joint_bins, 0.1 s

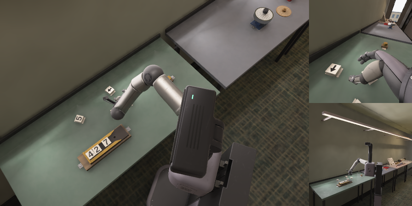R joints 106 33 30 97 62 81 27, 519 -316 67, 60 -32 -73, -47 -88 0, 49, tips 13 8 105, 20 70 105, 5 70 105, -8 34 55. Torso joints 836. Base. Camera 117 233 1311, 15 -41 -90, -94 -34 0

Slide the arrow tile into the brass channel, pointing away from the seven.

125 127 127 120 124 121 123 154 128 128 128 128 128 128 128 128 128 128 128 128 128 128 128 128
